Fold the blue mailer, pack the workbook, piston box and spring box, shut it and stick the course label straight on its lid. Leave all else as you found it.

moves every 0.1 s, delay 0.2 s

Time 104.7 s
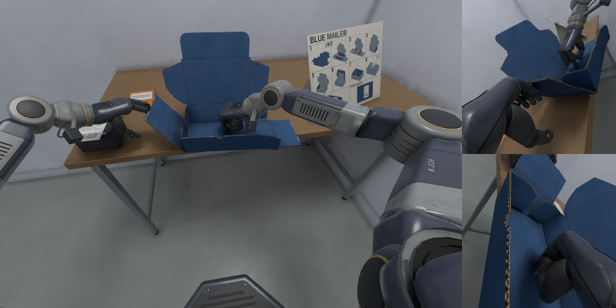C548 R498605375488597521409481537000t521544581i517551625m506544574r490540566l478539560e592557313 L435587361538586533436551443056t515488624i521417625m504418625r488417622l473415609e381579261 E492548

L522495510505515492500l500499500
L523496510504516492500t500503500i501496500m500498500r500498500l500498500e519503530
L523500510503517493500t500502500
L522503510503517494500t500501500i500498500l500501500
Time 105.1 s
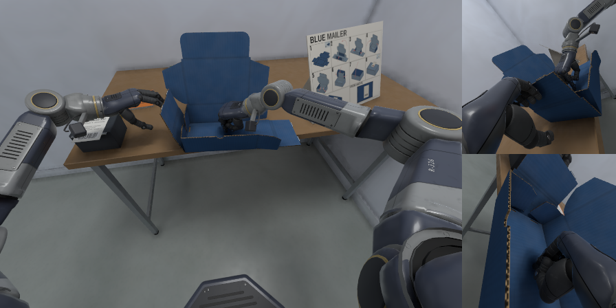C548 R498605375488597521409481537000t521544581i517551625m506544574r490540566l478539560e592557313 L447583365558577528431564466062t515492624i521414625m504414625r488414622l472411609e389583273 E492548

L522507510502516496500t500499500l500500499
L521510509501515498500t500497500i499503500m500503500r500503500l500502500
L518511506500513501500i499501500m500501500l500502500
L515511504499510504500t500492500i499505500m500502500r500505500l500505500
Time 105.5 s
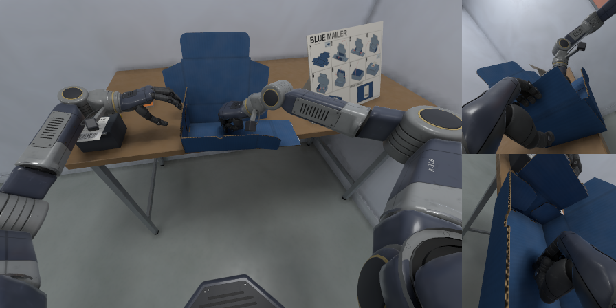C548 R498605375488597521409481537000t521544581i517551625m506544574r490540566l478539560e592557313 L457585369568571515430570486063t515492624i521413625m504414625r488414622l472412609e401582287 E492548

L510509503499506506500t501488499i500508500m500503500r500504500
L506507501499503507500t501490499r500504500l500504500
L505505500499501507500t501489499i500508500m500506500r500504500l500503500
Ri500507501 L505505500499501507500t500494500m500506500r500506500l500506500
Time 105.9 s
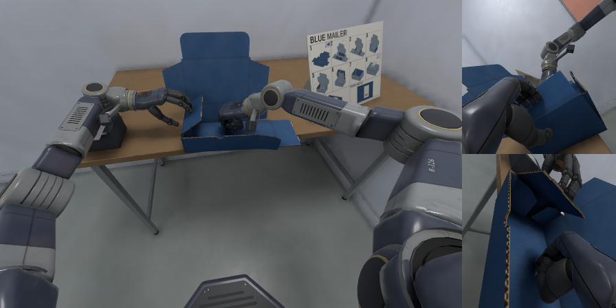C548 R498605375488597521409481537000t521544581i517551625m506544574r490540566l478539560e592557312 L461588370566575507426566493050t516483624i521418625m504417625r488419622l472417609e407577294 E492548

L504505501499501507500t500492499i500508499m500507499
L504505501499501506500t500492498i500509499m501508499l500503500
L502504500499500504500t500493498i500508499m500507499
L500504500t499509502i501502501m500503501
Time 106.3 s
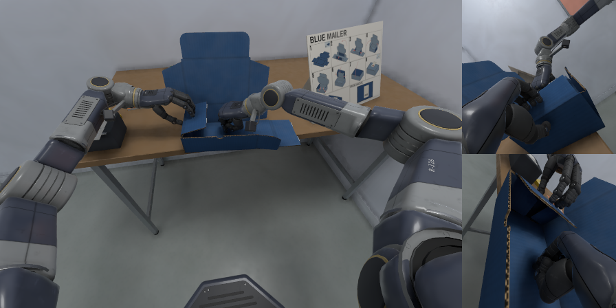C548 R498605375488597521409481537000t521544581i517551625m506544574r490540566l478539560e592557313 L463589370560580505420560494036t516474623i520424625m504422625r488425622l472423609e408575295 E492548

Lt499511502m500503501
Lt499511502i501500500
Lt500504500
Ri499506501 Lt500499500
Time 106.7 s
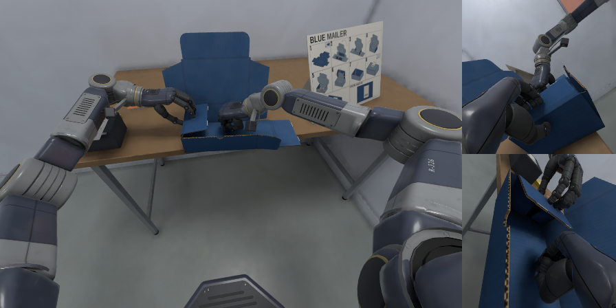C548 R498605375488597521409481537000t521544581i517551625m506544574r490540566l478539560e592557313 L464589370558581505419559494042t515483625i521426626m504424625r488425622l472423609e408575295 E492548

Re498510502
Re498522501 Lm500503500
Re497533501 L499504500499500502500e499496500
Re494539500
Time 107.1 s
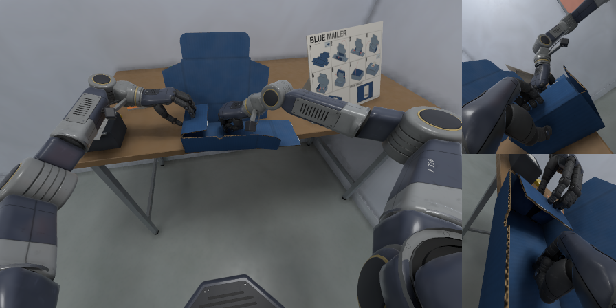C548 R498605375488597521409481537000t521544581i517551625m506544574r490540566l478539560e592560313 L464589370558581505419559494042t515482625i521426625m504425625r488425622l472423609e408575295 E492548

Re492539499
Re489540498 Lm501503500
Re486539498
Ri500505501e483537497
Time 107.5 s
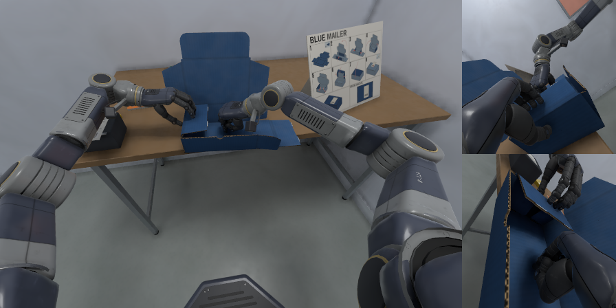C548 R498605375488597521409480537000t521544581i517551625m506544574r490540566l478539560e590576312 L464589370558581505419558494042t515482625i521426625m504425625r488425622l472423609e408574295 E492548

Re481536496
Re479534495 Lm500504500
R499511498e482524497
R499506498e490509500
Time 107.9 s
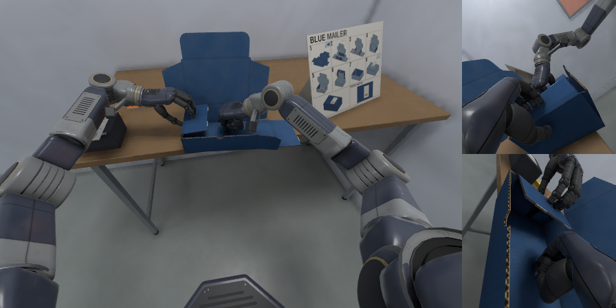C548 R498605374488597521409480537000t521544581i517551625m506544574r490540566l478539560e583590310 L464589370558581505419558494042t515482625i521426625m504425625r488425622l472423609e408573295 E492548

R499495498
R499480498 Lt500499500
R501467498500502501500i500501500 Lm500504500
R502465498500505503500i500497499
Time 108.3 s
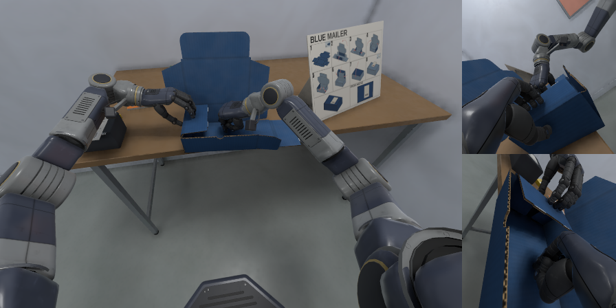C548 R498602374489598519409483537000t521544581i517552626m506544574r490540566l478539560e580590311 L464589370558581504419558494041t515482625i521426625m504425626r488425622l472423609e408573294 E492548

R502468498500508505500i500497499
R502472498501512508500
R502474497501514510500e507497498 Lm500504499
R502475497500515510500 Lm500505499
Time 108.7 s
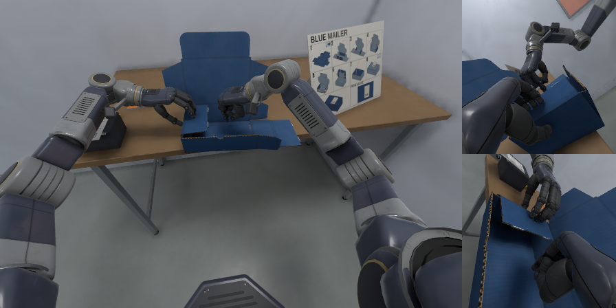C548 R499587373484596522416475548000t521544581i517547624m506544574r490540566l478539560e582586312 L464589370558581505419558494041t515481625i521426625m504425626r488425622l472423609e408573294 E492548

R502475497501515510500
R503476498501515510500
R503476498500515510500
R502475497500514509500
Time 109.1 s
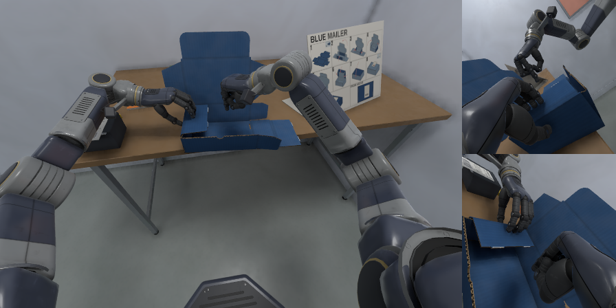C548 R499576372475593527434463565000t521544581i517546624m506544574r490540566l478539560e584585311 L464589370558581505419558494041t515481625i521426625m504425626r488425622l472423609e408573294 E492548

R501475497501514509500
R501475498501515510500 Lm499504498
R501476499501515510500e496492505
R499475501502514509500
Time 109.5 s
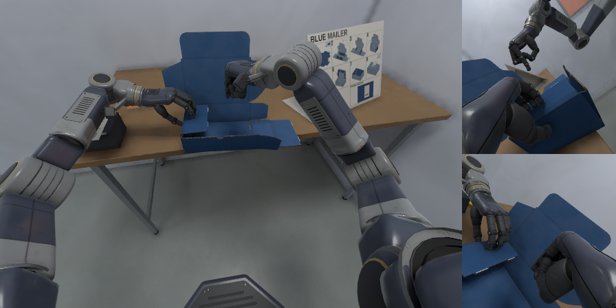C548 R500566372469589533453455576000t521544581i517546624m506544574r490540566l478539560e582584313 L464589370558581505419558494040t515481625i521426625m504425626r488425622l472423609e408573294 E492548

R498473503505513507500 L499503500
R496469506510512505500 Lm500504500
R494467508513511503500
R493466510514510503500e488485508
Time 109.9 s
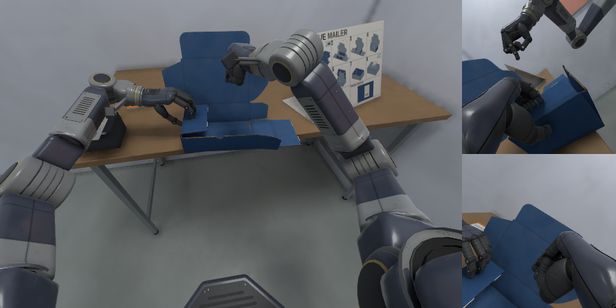C548 R499552374467581548478444580000t521544581i517546624m506544574r490540566l478539560e579579316 L464589370558581504419558495040t515481625i521426625m504426624r488425622l472423609e408573295 E492548

R493466512514510503500 Lm500503500
R493467512514511503500 Lm500503500
R494476509511509502500
R497489504
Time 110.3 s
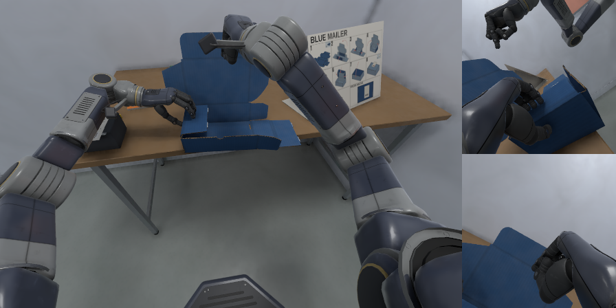C548 R496537380473567569494427568000t521544581i517546624m506544574r490540566l478539560e572572320 L464589370558581504419558495040t515481625i521426625m504426625r488425622l472423609e408574295 E492548

R500497500 Lm500503500
R501499499501500500500
hold
hold
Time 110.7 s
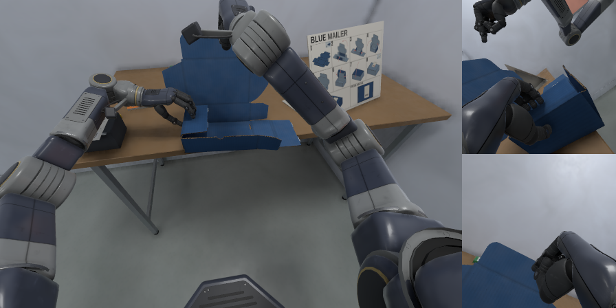C548 R495533382475564573496424565000t521544581i517546624m506544574r490540566l478539560e570571321 L464589370558581504419558494040t515481625i521426625m504426625r488425622l472423609e408574295 E492548

Lm500503500
hold
Rt499501508i499510503m500500504r500500501 Lm500503501
Rt498493528i497529505m499503520r500498513l501498505
Rt495469542i498545503m498524542r498510539l500500526
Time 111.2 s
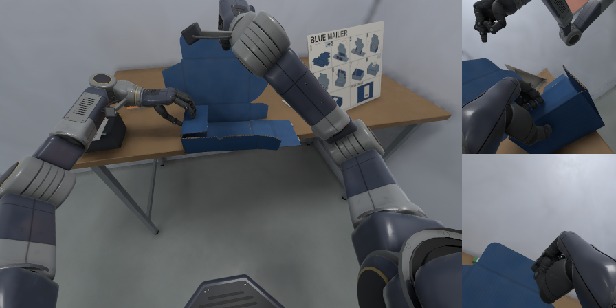C548 R495534382475563573496424565000t521544582i517548625m506543575r490540566l478539560e570571320 L464589370558581504419558494040t515481625i521426625m504426625r488425622l472423609e408574295 E492548

Rt495450534i504547498m498555545r497547553l497525546
Rt496452516m499552529r496565540l493560538 Lm500503499
Rt499473502i504516497m500535509r499549517l494563516
Rt499488498i502506498m500518500r501528500l498538498
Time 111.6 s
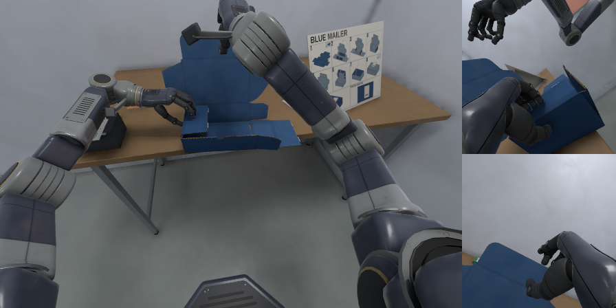C548 R495534382475564573496424565088t515495625i520602625m504594626r486590623l473577610e570571320 L464589370558581504419558494040t515481625i521426625m504425626r488425622l472423609e408574295 E492548

Rr501511498l500513495 Lm500502499
Rt500497499l500506497
hold
R500500501t500501500i500501500m500499500r500498500l500502499
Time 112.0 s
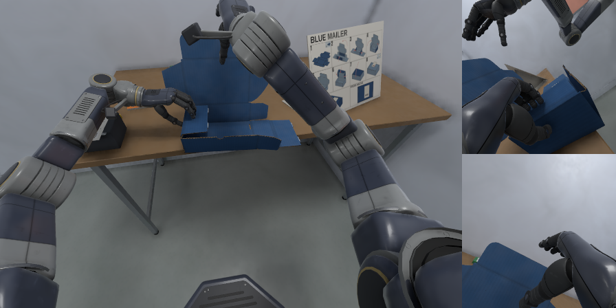C548 R495534382475564573496424565096t515489623i521603625m504606626r487606622l472601604e570571320 L464589370558581504419558494041t515481625i521426625m504425625r488425622l472423609e408574295 E492548

R499501504m500497500 L499502499
R498502507t500504501i500499500m500495500r500496500l500497502
R498502509t500508502m500499500r500497500 Lm500503500
R498502509t500504501m500500499l500499500
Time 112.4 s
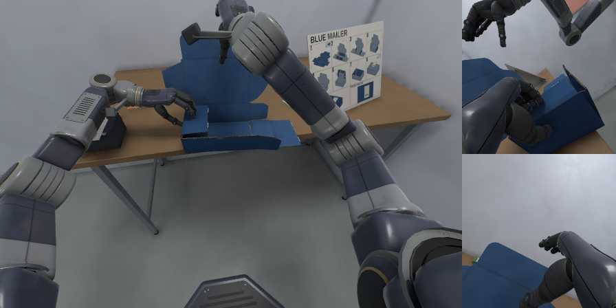C548 R495534384475564573496424565096t515491624i521602625m504603626r488603622l472602604e570571321 L464589370558582504419558494041t515481625i521426625m504425625r488425622l472423609e408574294 E492548

R498502508t500504501i500499501m500500499r500497500l500498501e501500500
R498502508t500510501i500495501m500497500r500495500l501497502
R499502508t500503500i500495500m500495501r500495500l500501500
R498502508t500502499i500494499m500494500r500495500l500498501
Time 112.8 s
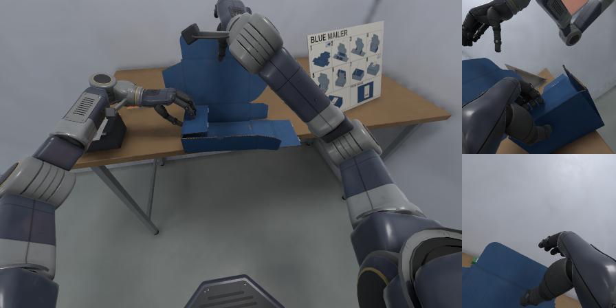C548 R494535388475564573496424565090t515497625i521600626m504603625r488600621l472600605e569571321 L464589370558582504419558494041t515481625i521426625m504425625r488425622l472423609e408574294 E492548

R498502508t500499499m500495500r500496500l500496502 Lm500504500
R498501508t500502500i501497498m500495500r500495500
R498501509t500503500i501500499m500495500l500496502
R498501508t500504500i500496500m500495500r500495500l500496502
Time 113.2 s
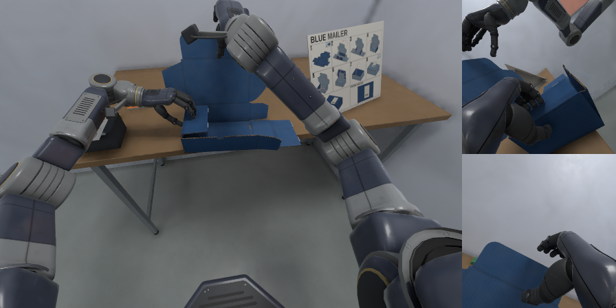C548 R493536392475564573496424565078t515500625i521592625m504595625r488593621l472595607e568571321 L464589370558581504419558494041t515481625i521426625m504425626r488425622l472423609e408574294 E492548

R499502508m500495500l500496502
R498502508t500504500i500495500m500495500r500495500l500496501
R498502508t500504500i500496500m500495500l500496501
R498502508t500504500i500495500m500495500r500495500l500496500
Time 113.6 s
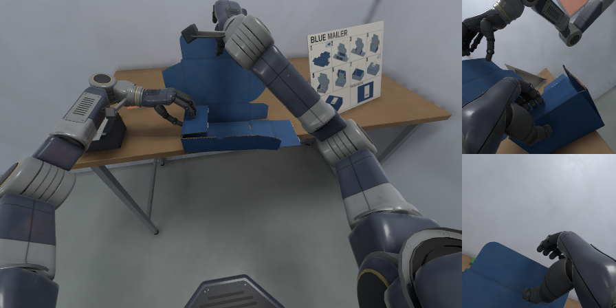C548 R491537396475564573496424565069t515505625i521588625m504589625r488588621l473588609e566572321 L464589370558581504419558494040t515481625i521426625m504425626r488425622l472423609e408574294 E492548

R498503507t500504500i500496500m500495500l500499499
R499505505t500504500i500495500m500495500r500495500l500501499 Lm500504499
R500509503t500504500m500496500l499503498
R500512500t500504500i500495500m500495500r500495500l499498498e503508498
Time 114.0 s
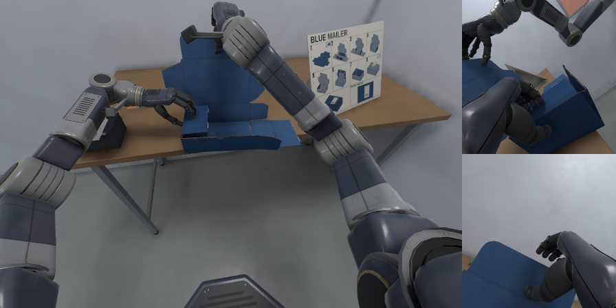C548 R491539399475564573496424565059t515509625i521583625m504583625r488583621l473582611e565572321 L464589370558581504419558494040t515481625i521426625m504425626r488425622l472423609e408574294 E492548

R500514497t500504500m500496500e504507498
R501513494t500504500l499508498
R502508488t500506500i500497500m500498500l500503499
R502502483t500513498i500493499m500496499r500496500
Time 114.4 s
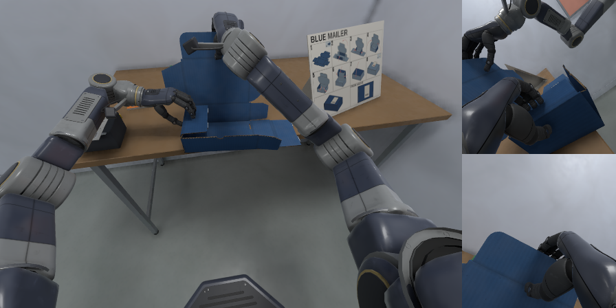C548 R491545398475563573496424564050t515514625i521579625m504578625r488579621l472588609e567576320 L464589370558582504419558494040t515481625i521426625m504426625r488425622l472423609e408574294 E492548

R501500481t499500500i500499500m500499500r500498500l500498500 Lm500502499
R501500481m500501500r500501500l499493500
R502498481l499493500
R502497483 Lm500501500
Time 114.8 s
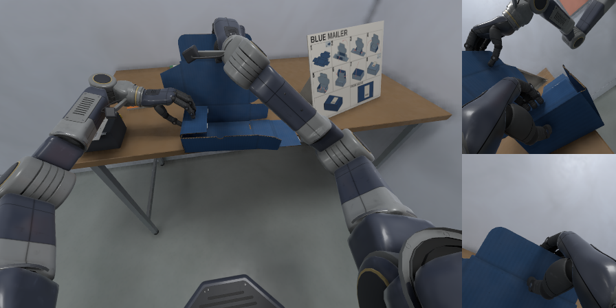C548 R491545391475563573496424565044t515518624i521577625m504577625r488577621l473585609e568578320 L464589370558582504419558494040t515481625i521426625m504427624r488425622l472423609e408574294 E492548

R501498490l500496500
Lm500501501
hold
Rl500500501 Lm500500501
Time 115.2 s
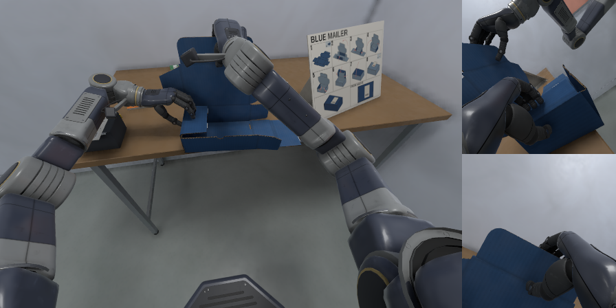C548 R492544386475563573496424565048t514515625i521578625m504578625r488579621l473578609e569578319 L464589370558582504419558494040t515481625i521426625m504426625r488425622l472423609e408574294 E492548

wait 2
Rl500501500
hold
Lm500499500
hold
Rl500500499
hold
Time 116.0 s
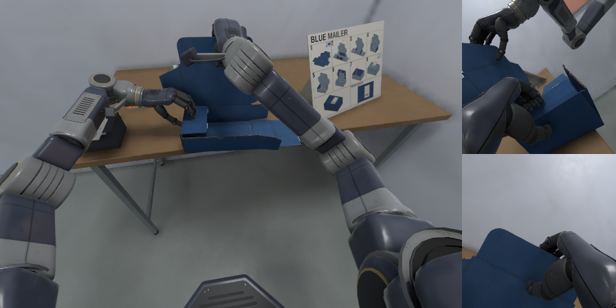C548 R492544387475564573496424565048t514515625i521578625m504578625r488579621l473580610e569578319 L464589370558582504419558494040t515481625i521426625m504426625r488425622l472423609e408574294 E492548

Rl500501500 Lt500498500i500502500m500499501r500502500l500502500
R500499502e500496501 L501504499499499507500t500494499m500501500r500506500l500505500
R500499505 L503507499499499515500t500491498i499503499r500505500l500505500
R501499506 L504509498499500519500
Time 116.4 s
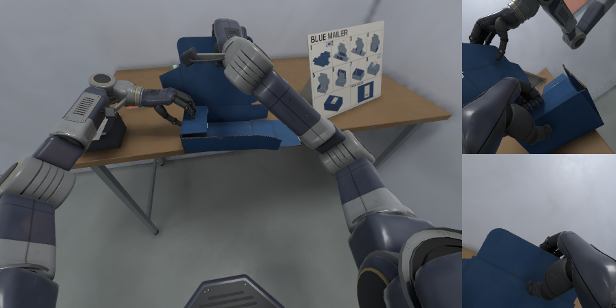C548 R492544387475564573496424565048t514515625i521578625m504578625r488579621l473581609e569577319 L464590370552585504415552493037t515478624i521427625m504425625r488429622l472426609e408573294 E492548

R500499506 L504511498498500520500
R500500504 L504513499498499520500i500501500r500502500
L503513499498499520500t501498500i500502501m500502500l500501500
L502510499499500514500
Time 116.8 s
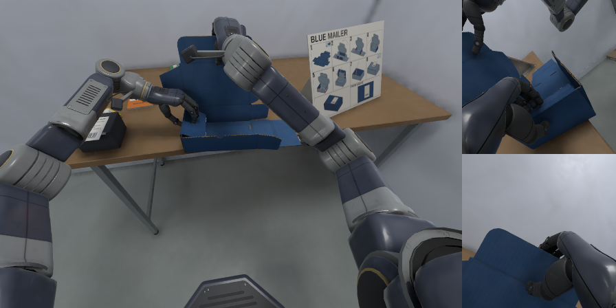C548 R491544390475564573496424565048t514515625i521578625m504578625r488579621l473581609e568577320 L465594369526597502404526493032t515474623i521428624m504426625r488430622l472428609e409566296 E492548

Lt501497500i500503500l500501500
L499504499499499502500t500496499i500504499l500502500
hold
Lm500501500
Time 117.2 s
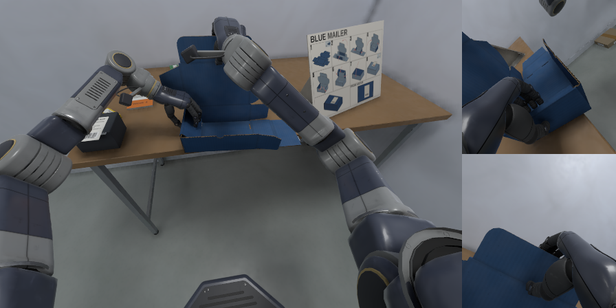C548 R491544390475564573496424565048t514515625i521578625m504578625r488579621l473581609e568577320 L465595369518598502402518493031t515474624i521429625m504428625r488431622l472429609e411563298 E492548

Lt501495500r500502499
L499504499500499502500t501494499i500504500
L500509500499499509500t501492499m500501500e505492502
L501515500499500515500t501491498i500505499m500502500r500501500
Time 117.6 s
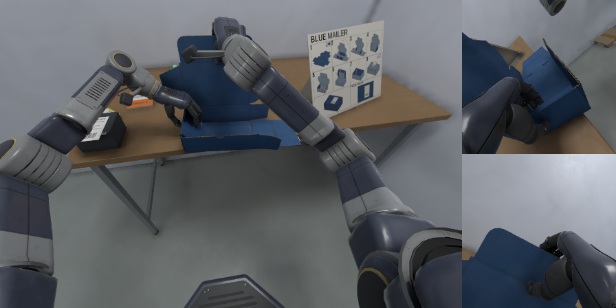C548 R491544390475564573496424565048t514515625i521578625m504578625r488579621l473581609e568577320 L465595369517599501402517493030t515474624i521429625m504428625r488431621l472431609e411563298 E492548

L501517500499500513500t501491498i500506499m500503500l500501500
L499517500499499507500t501490498i500507499
L497515499t501488497
L496513499t501486497i500507499r500502500
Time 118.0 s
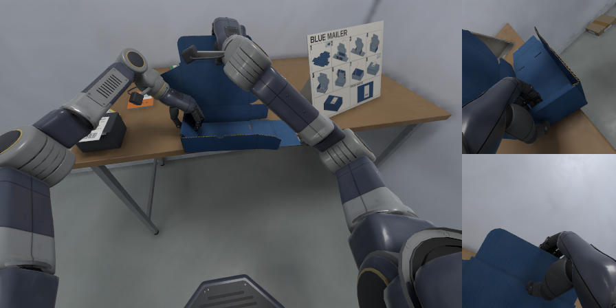C548 R491544390475563573496424565048t514515625i521578625m504578625r488579621l473581609e568577320 L465600370502600501400502493028t515473623i521430625m504429625r488431621l472431609e413559300 E492548

L496512499t501485497
L495512499t501485496i500508498m500504499
Lt501484495i500509498
L495512499t502483495
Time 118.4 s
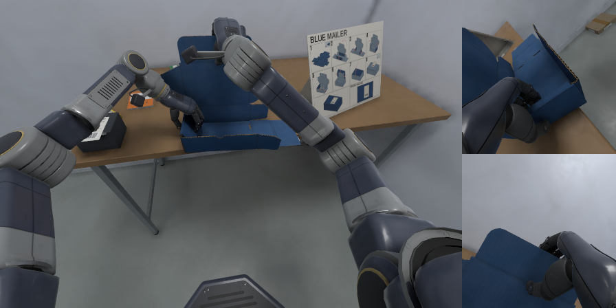C548 R491544390475563573496424565048t514515625i521578625m504578625r488579621l473581609e568577320 L464600370502600501400502493026t515471623i521430625m504430625r488431621l472431609e413560300 E492548

L494512499
L494512499499499503500t502482495i500510498m500505499
L493512499t502481494i500511498
hold
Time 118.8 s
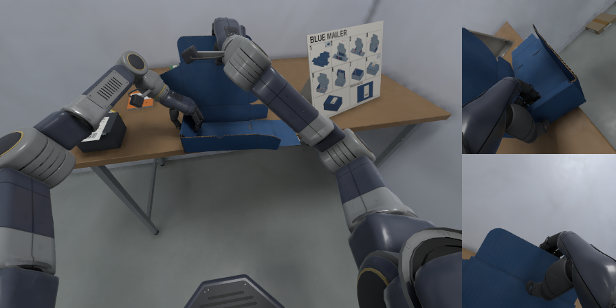C548 R491544390475563573496424565048t514515625i521578625m504578625r488579621l473581609e568577320 L464600370502600501400502493025t515470623i521430624m504430624r488431621l472431609e413560300 E492548

Lt502480493i500512497r500503499
Lt502479492i499513497m500506498
hold
L494511499t502477492i499514497m500507498
hold
L494511499499499502500t503477491i500515496
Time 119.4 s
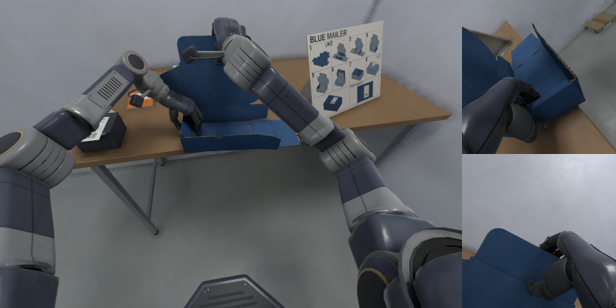C548 R491544390475563573496424565048t514515625i521578625m504578625r488579621l473581609e568577320 L464600370502600501400502493024t515468623i520430624m504429624r487431621l472431609e413560300 E492548

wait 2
R499484500
R499470498t501497500i500503500m500503500r500503500l500503500
R500479480498498499500e501484503
R501496462497497497500i500503500m500503500e509495499
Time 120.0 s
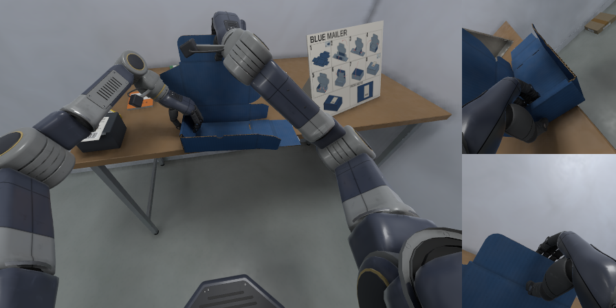C548 R491537390475563573496424565049t515515625i521579625m504578625r488579621l473581609e566573321 L464601370502600501400502493023t515468622i520430624m504429624r487431621l472431609e413560299 E492548

R502506454497497497500e508501498
R499513452496497496500e506504499
R494521454495496495500e501506499
R488527460494496495500e496507500
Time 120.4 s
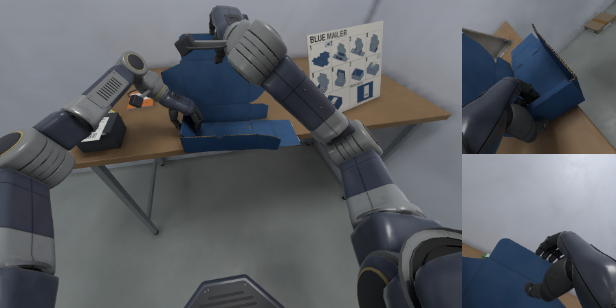C548 R492538371474568569490427568054t515513625i521581625m504581625r488581621l473584609e569572321 L463600370502600501400502493023t515468622i520430624m504429624r487431621l472431609e413560300 E492548

R481534470493497495500e489507501
R475539479492498494500e483509502
R472541486492498494500e479510501
R471541489492498494500e480511501
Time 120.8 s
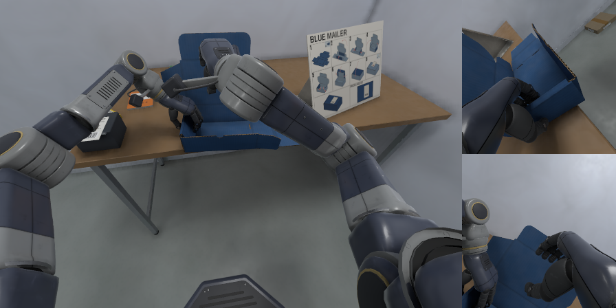C548 R483556356477577560480436575054t515513625i521581625m504581625r488581621l473584609e565575321 L463601370502600501400502493023t515468622i520430624m504429624r487431621l472431609e413560300 E492548

R470542490492498494500e479512500
R471541491492498495500e481511499
R478539493494498496500
R485536495496498497500
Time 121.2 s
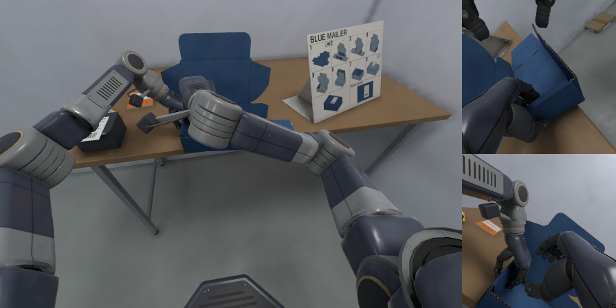C548 R472572351482584551474446580054t515513625i521581625m504581625r488581621l473584609e556580321 L464601370502600501400502493023t515468622i520430624m504429624r487431621l472431609e413560300 E492548

R491532497
R497526499
R500519500e506509496
R500514500t500502500r500499500l500499500e505505498
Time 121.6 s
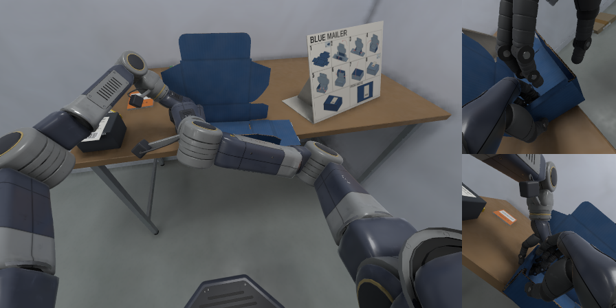C548 R468587350483587547471450581054t515513625i521581625m504581625r488581621l473584609e555587319 L464601370502600501400502493023t515468622i520430624m504429624r487431621l472431609e413560300 E492548

R500510501t500501500i500499500m500499500
R500508501t500503500i500496500m500496500r500497500l500497500
R500506502t500506499i500496500m500499500r500495500l500495500
R500507503t500507499i500495500m500499500
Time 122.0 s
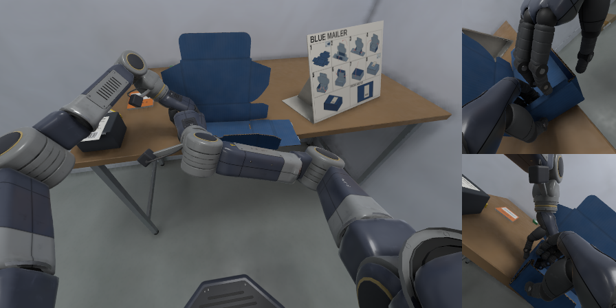C548 R468590350482586548471449581053t515514625i521582625m504580625r488580621l473582609e556589318 L463600370502600501400502493022t515467622i520430624m504430624r487431621l472431609e413560300 E492548

R499507504t500506499
R499508504t500503500
R500509505
R500509506
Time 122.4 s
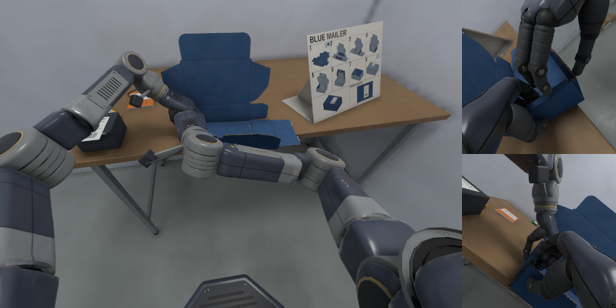C548 R467590351482585549471448580044t516521624i521581625m504579625r488576621l473578609e556590318 L463601370501600501400502493022t515467622i520430624m504430624r487431621l472431609e413560300 E492548

R500509506
R500509506
R500510506
hold
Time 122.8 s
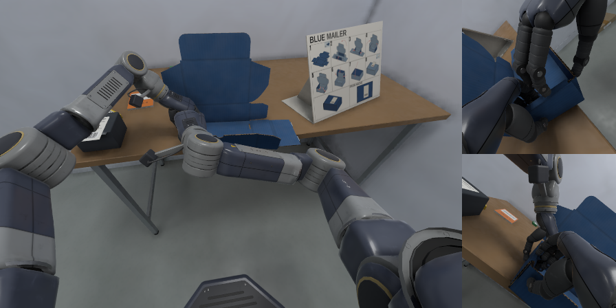C548 R467591352481585549471447580045t515520624i521581625m504579625r488576621l473578609e557590318 L463601371502600501400502493022t515467622i520430624m504430624r487431621l472431609e413560300 E492548

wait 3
L497510500t502489497i500507499m500504500r500501500
R501511506 L498509500t500501500i500501500m500501500r500501500
L499508500t500501500i500499500m500498500r500498500l500498500
R502512506 L500508500t500502500i500497500m500497500r500497500l500497500
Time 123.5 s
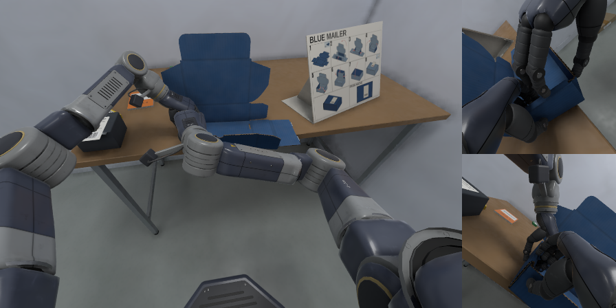C548 R467591352481585549471447580046t516519624i521581625m504579625r488576621l473578609e557590318 L463600371501600501400501493024t515469623i520430624m504430624r487431621l472431609e413560301 E492548

L500506500m500497500r500497500l500496500
R502511504t500504500i499491500m500498500r500498500l500498500 L501502499i500499500
R502511503 Lr500499500
Rr500498500 Lt501498499
